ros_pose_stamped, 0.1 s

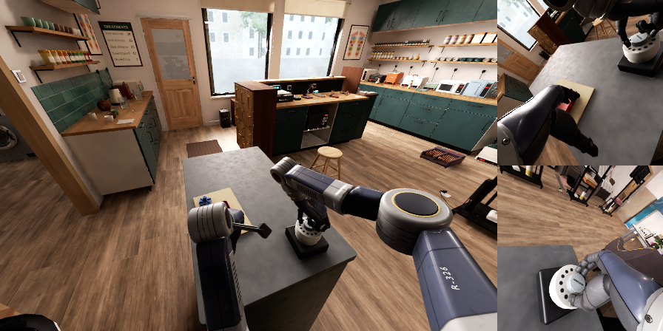R 568 -129 973, 0 0 -100, -26 -97 0, 45, tips 15 16 124, 24 77 126, 6 77 125, -10 40 66, -22 40 59. L 441 111 1011, 0 0 -100, -100 0 0, 96, tips 15 12 123, 21 -106 124, 4 -106 125, -13 -107 122, -28 -104 102. Base. Camera 122 16 1489, 83 15 -54, 17 -98 0
right_pose: {position: {x: 0.5682, y: -0.1293, z: 0.9730}, orientation: {x: 0.991, y: -0.131, z: 0.002, w: 0.000}}
right_gripper: {position: 0.0455}
right_thumb: {thumb_x: 0.0147, thumb_y: 0.0165, thumb_z: 0.1245}
right_index: {index_x: 0.0239, index_y: 0.0766, index_z: 0.1256}
right_middle: {middle_x: 0.0064, middle_y: 0.0773, middle_z: 0.1255}
right_ring: {ring_x: -0.0098, ring_y: 0.0399, ring_z: 0.0657}
right_little: {little_x: -0.0218, little_y: 0.0395, little_z: 0.0594}
left_pose: {position: {x: 0.4405, y: 0.1112, z: 1.0107}, orientation: {x: 0.707, y: -0.707, z: -0.001, w: 0.000}}
left_gripper: {position: 0.0960}
left_thumb: {thumb_x: 0.0150, thumb_y: 0.0120, thumb_z: 0.1231}
left_index: {index_x: 0.0211, index_y: -0.1057, index_z: 0.1242}
left_middle: {middle_x: 0.0040, middle_y: -0.1062, middle_z: 0.1253}
left_ring: {ring_x: -0.0125, ring_y: -0.1069, ring_z: 0.1215}
left_little: {little_x: -0.0281, little_y: -0.1044, little_z: 0.1022}
base: {forward: 0.0000, left: 0.0000, turn_left: 0.000}

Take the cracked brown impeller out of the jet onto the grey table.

right_pose: {position: {x: 0.5677, y: -0.1297, z: 0.9730}, orientation: {x: 0.986, y: -0.168, z: 0.000, w: 0.000}}
right_gripper: {position: 0.0456}
right_thumb: {thumb_x: 0.0145, thumb_y: 0.0166, thumb_z: 0.1245}
right_middle: {middle_x: 0.0065, middle_y: 0.0772, middle_z: 0.1255}
right_ring: {ring_x: -0.0098, ring_y: 0.0398, ring_z: 0.0657}
right_little: {little_x: -0.0216, little_y: 0.0395, little_z: 0.0595}
left_pose: {position: {x: 0.4404, y: 0.1110, z: 1.0107}, orientation: {x: 0.707, y: -0.707, z: -0.001, w: 0.000}}
base: {forward: -0.0001, left: 0.0002, turn_left: 0.000}
